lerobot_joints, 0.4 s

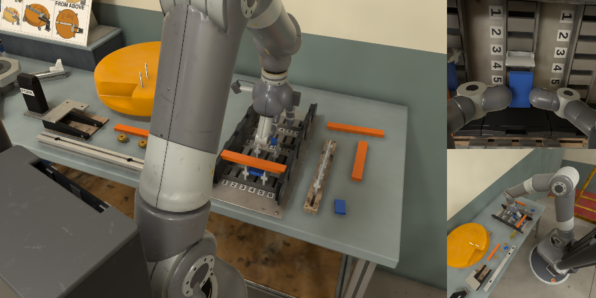R joints 2 13 15 113 -21 62 -16, 523 94 75, 2 1 -100, 97 25 3, 16, tips 0 -22 158, 30 100 173, 0 18 160, -30 100 173. Torso joints 654. Base. Camera -173 -279 672, 62 47 -63, 60 -80 0
{"j1.pos": 2.2, "j2.pos": 13.0, "j3.pos": 15.2, "j4.pos": 113.0, "j5.pos": -20.9, "j6.pos": 62.0, "j7.pos": -16.2, "grip.pos": 11, "thumb_x.pos": 0.0, "thumb_y.pos": -21.8, "thumb_z.pos": 157.7, "index_x.pos": 30.3, "index_y.pos": 100.3, "index_z.pos": 173.3, "middle_x.pos": 0.0, "middle_y.pos": 17.8, "middle_z.pos": 160.1, "ring_x.pos": -30.3, "ring_y.pos": 100.3, "ring_z.pos": 173.3, "t1.pos": 653.9, "forward.pos": 0.0, "left.pos": 0.0, "turn_left.pos": 0.0}

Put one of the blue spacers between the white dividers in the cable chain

{"j1.pos": 1.6, "j2.pos": 13.2, "j3.pos": 15.0, "j4.pos": 113.5, "j5.pos": -21.6, "j6.pos": 61.3, "j7.pos": -14.8, "grip.pos": 1, "thumb_x.pos": 0.0, "thumb_y.pos": -19.8, "thumb_z.pos": 156.3, "index_x.pos": 30.3, "index_y.pos": 100.3, "index_z.pos": 173.3, "middle_x.pos": 0.0, "middle_y.pos": 13.5, "middle_z.pos": 158.2, "ring_x.pos": -30.3, "ring_y.pos": 100.3, "ring_z.pos": 173.3, "t1.pos": 653.9, "forward.pos": 0.0, "left.pos": 0.0, "turn_left.pos": 0.0}
